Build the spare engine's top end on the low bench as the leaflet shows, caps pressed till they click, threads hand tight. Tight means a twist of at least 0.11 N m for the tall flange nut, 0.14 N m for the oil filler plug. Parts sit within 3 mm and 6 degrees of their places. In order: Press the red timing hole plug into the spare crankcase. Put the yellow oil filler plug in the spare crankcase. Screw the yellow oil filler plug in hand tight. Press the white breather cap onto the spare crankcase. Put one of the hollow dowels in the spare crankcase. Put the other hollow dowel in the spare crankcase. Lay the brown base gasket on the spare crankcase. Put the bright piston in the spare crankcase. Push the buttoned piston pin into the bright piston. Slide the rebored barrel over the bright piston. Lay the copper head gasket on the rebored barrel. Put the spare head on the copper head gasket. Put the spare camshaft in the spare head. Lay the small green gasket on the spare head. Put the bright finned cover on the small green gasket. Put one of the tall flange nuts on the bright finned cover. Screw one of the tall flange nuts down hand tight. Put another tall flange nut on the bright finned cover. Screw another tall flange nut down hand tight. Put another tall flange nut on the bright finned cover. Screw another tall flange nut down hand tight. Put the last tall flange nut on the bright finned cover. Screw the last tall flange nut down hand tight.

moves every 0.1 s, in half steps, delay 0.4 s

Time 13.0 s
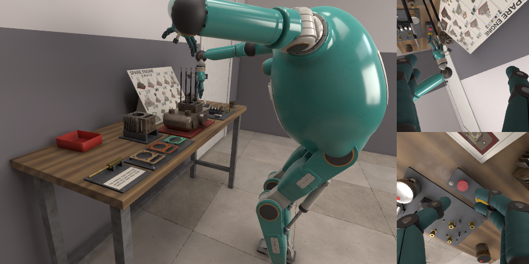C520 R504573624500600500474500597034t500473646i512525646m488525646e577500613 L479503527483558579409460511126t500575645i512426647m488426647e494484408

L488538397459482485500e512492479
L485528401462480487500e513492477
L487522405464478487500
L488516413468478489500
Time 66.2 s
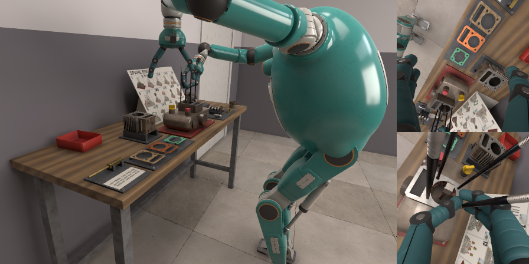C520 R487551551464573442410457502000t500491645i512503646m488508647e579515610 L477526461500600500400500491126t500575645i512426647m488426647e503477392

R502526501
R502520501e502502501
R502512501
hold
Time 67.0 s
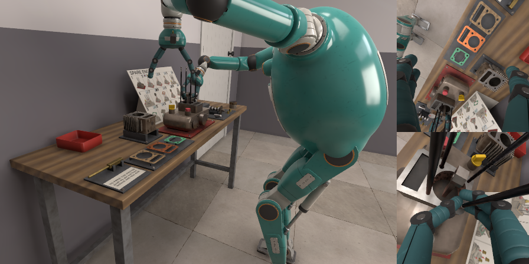C520 R487563551463571440410456503000t500491646i512503646m488508647e580520609 L477526461500600500400500491126t500575645i512426647m488426647e503478392

Rt500499500i500501500m500501500
Rt500498500i500502500m500502500
R502498501502498501500t500496500i500503500m500503500
R500496500t500495500i500504500m500504500
R499492502500500500500t500492499i500512500m500508499
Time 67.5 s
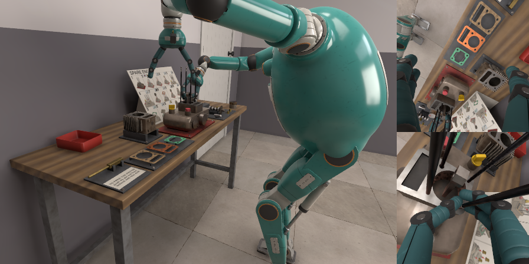C520 R487563551463571440410456502000t500491646i512504646m488508647e580521609 L477526461500600500400500491126t500575645i512426647m488426647e503478392

R498490506498502499500t500494499m500506499
R495486519498502499500
R490484531t500499500i500503501
R489484540
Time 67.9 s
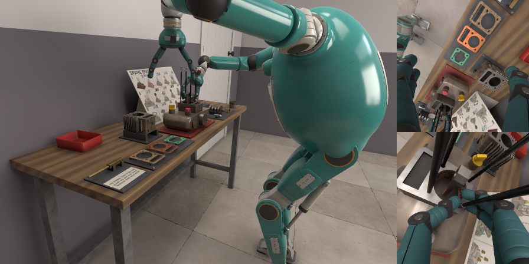C520 R487562551463571440411455501006t500486646i512508646m488512647e580520609 L478526461500600500400500491126t500575645i512426647m488426647e503478392

R490486541
R496488543503500500500
R508492545507498498500
R526502557515494497500
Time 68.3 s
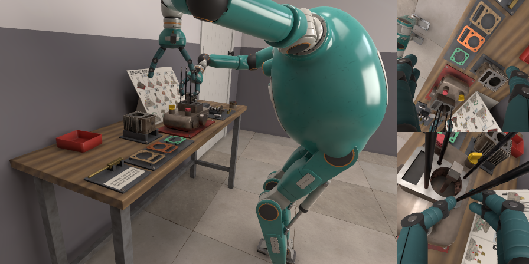C520 R486559556463571440410456503018t500482645i512517646m488517647e580518610 L478526461500600500400500491126t500575645i512426647m488426647e503478392

R546510570524490496500
R561518583528486494500
R569520589531484494500e545466531
R573522595533482491500e546464529
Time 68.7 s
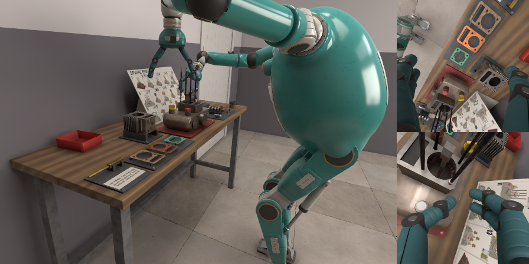C520 R485557564464573442410456501018t500482645i512517647m488517647e580516611 L477526461500600500400500491126t500575645i512426647m488426647e503478392

R573522595532482490500e542468524
R575526594532482490500e542472521
R573522595532480490500
R572522592530480488500
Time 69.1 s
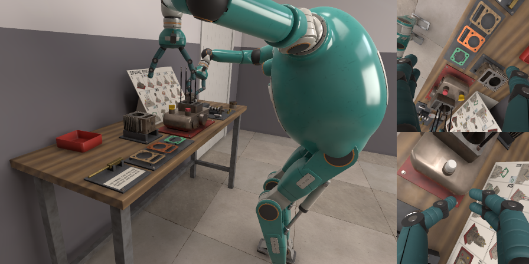C520 R500561584473586456409462482018t500482645i512517647m488517647e591509619 L478526461500600500400500491126t500575645i512426647m488426647e503478392

R572526592530480485500
R569538589530480485500
R561552583530480485500
R547560566524482486500
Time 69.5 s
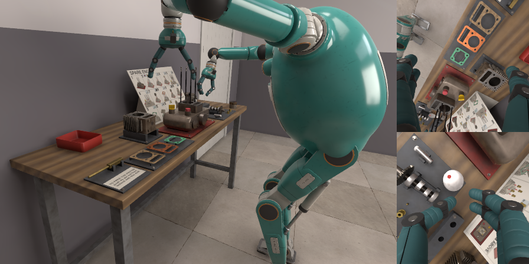C520 R515566605484595474411475462018t500482645i512517647m488517647e600503623 L478526461500600500400500491126t500575645i512426647m488426647e503477392

R531554548519486489500
R515534523511492493500
hold
hold
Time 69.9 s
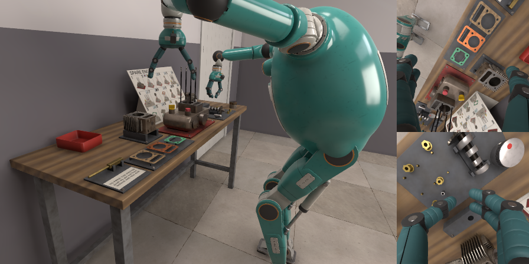C520 R530576624497600494417494445018t500482645i512517647m488517647e605503624 L478526461500600500400500491126t500575645i512426647m488426647e503477392

hold
R500500500
R500502500t500502500i500498500m500497500
R497518500t500503499i500497499m500498499
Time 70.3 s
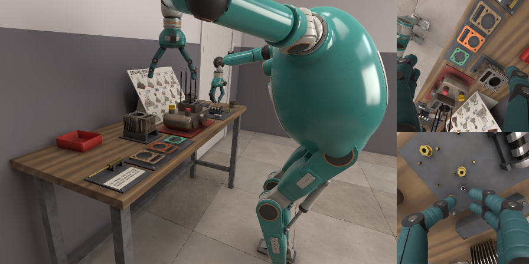C520 R533582629501600500419501441018t500482645i512517647m488517647e605505623 L478526461500600500400500491126t500575645i512426647m488426647e503477392

R497534500t500502500i500498500m500498500
R498538499t500502499i500497499m500498499
R500532500502500501500t500500501i500500501m500499500e494510498
R500530500t500502500i500498500m500499500
R500528500t500504499i500497499m500498500
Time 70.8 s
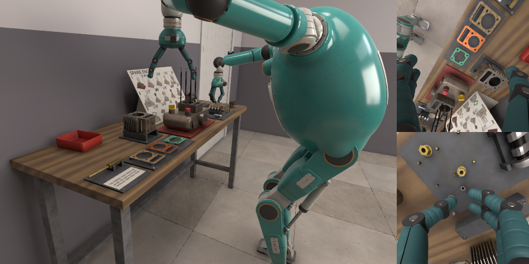C520 R533583629501600500419501441015t500483645i512516647m488516646e604505623 L478526461500600500400500491126t500575645i512426647m488426647e503477392

R500518500t500499500i500501500m500500501
Rt500498500
Rt500498501
Ri500501500
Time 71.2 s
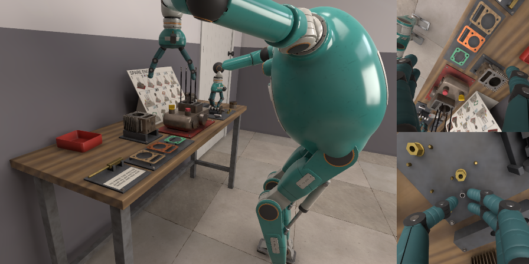C520 R533590629501600500419501441013t500484645i512514647m488514646e603509622 L478526461500600500400500491126t500575645i512426647m488426647e503478392

Rt500503501i500496500m500495500
Rt500505500i500495500m500494500
Rt500505500i500495500m500494500
Rt500506500i500495500m500494500
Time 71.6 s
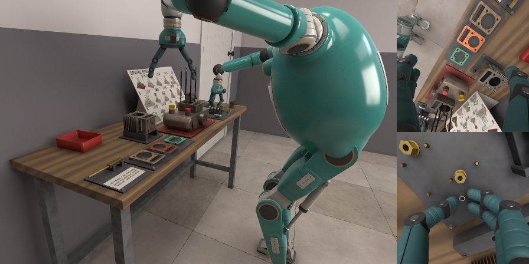C520 R532593629501600500419501441013t500484645i512515647m488514647e602510622 L478526461500600500400500491126t500575645i512426647m488426647e503478392

Rt500505500i500495500m500494500
Rt500501499i500499499m500499499
Rt500503498i500496498m500498498
Rt500504497m500498498
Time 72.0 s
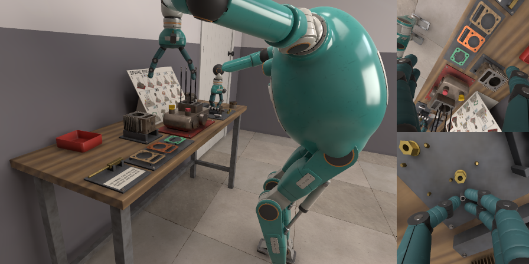C520 R532593629501600500419501441004t500489646i512510647m488509647e603510622 L478526461500600500400500491126t500575645i512426647m488426647e503478392

Rt500505498i500495498
hold
hold
R500464500t500503499m500499500 L493534484500482500500t500492500i500508500m500508500
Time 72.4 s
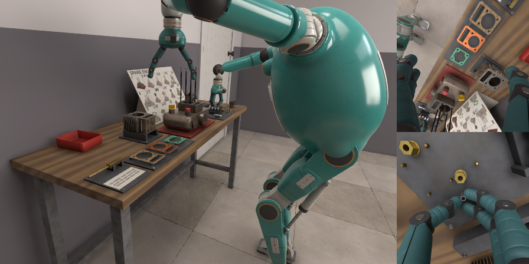C520 R533593629501600500419501441000t500491645i512509647m488505646e603510622 L478526461500600500400500491126t500575645i512426647m488426647e503478392

R500426497 L485570467500460500500t500488500i500512500m500512500
R494396488 L480598455500446500500t500489500i500511500m500511500
R490388471 L476610450500440500500t500491499i500511499m500511499
R480394448497502500500 L473616447500436500500t500493500i500511500m500511500
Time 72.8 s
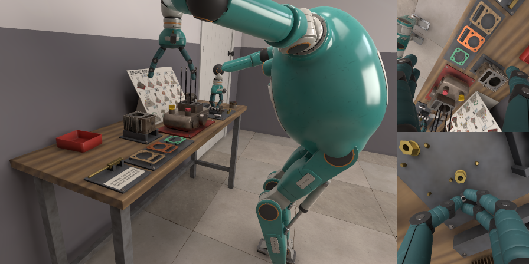C520 R533590629501600500419501441000t500492645i512510647m488504645e603509622 L477529460500600500401500486126t500573646i512428647m488428647e504478391

R475408426e482464501 L476616447500434500500t500494500i500511500m500511500
R471418412497502500500e470470496 L476616447500434500500t500494500i500512500m500512500
R469420408497502500500 L476610450500438500500t500493500i500510500m500510500
R467422407494502501500 L480596455499446502500t500493500i500505500m500505500
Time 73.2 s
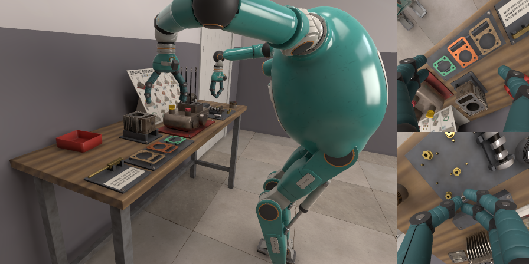C520 R530568623500600500419500441000t500492645i512509647m488503645e604499624 L472551450500600500416500446099t500560646i512443647m488443647e508483385

R469424408 L485576465499458502500t500492500i500503500m500503500
R467422407497502500500 L491542480499476502500t500497500i500501500m500501500
R467422407496502502500 L497514495t500495500i500508500m500508500
R469422408 Lt500499500i500501500m500501500
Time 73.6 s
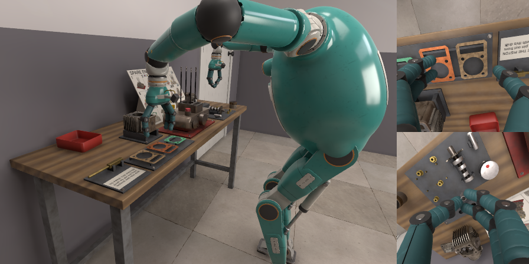C520 R524550604499600498418498443000t500492645i512509647m488503645e597494623 L468575439501600499448500414080t500552646i512455647m488455647e509490383

R469424405497502500500 L500500500500500500500t500496500
R464428404497502500500e429466461
R460436403496502502500e434450457
R452450400496502502500e427454447
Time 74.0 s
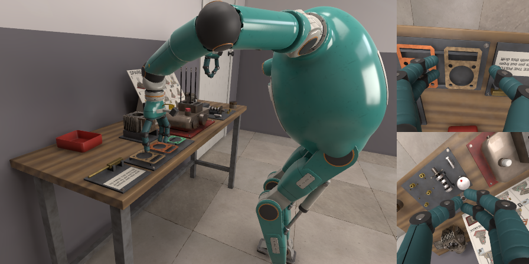C520 R518535586498600496417496444000t500492645i512509647m488503645e588491620 L466580437500600499458499409072t500547646i512458647m488458647e509492383

R445466396496502502500e422470434
R436482394496500502500
R434492398496500502500
R443510415
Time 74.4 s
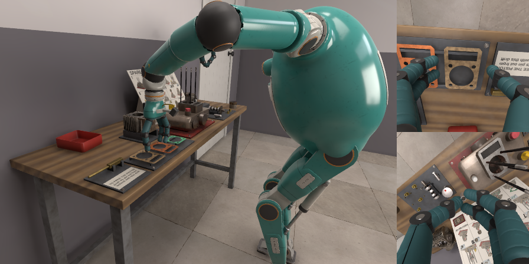C520 R510521565497600495417495445000t500492645i512509647m488503645e573483611 L466580437500600499458499409071t500545646i512457647m488457647e509492383

R453512434
R473510463
hold
hold
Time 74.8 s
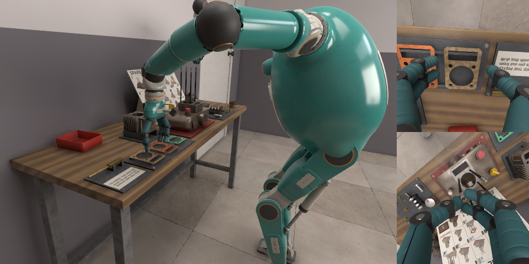C520 R497518543497600492416493446000t500492645i512509647m488503645e556479596 L466581436500600499458499409070t500545646i512457647m488457647e509492383

Ri500494498
hold
R500504500
R499508502501500498500
